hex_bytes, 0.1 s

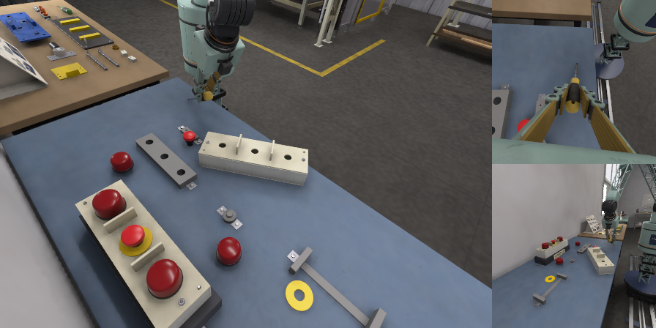R -112 470 755, -27 90 34, 79 0 62, 31. Base. Camera 569, 6 74 68, 100 -8 0

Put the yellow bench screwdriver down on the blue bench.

77C7FC8887FA7467F7E23800800800
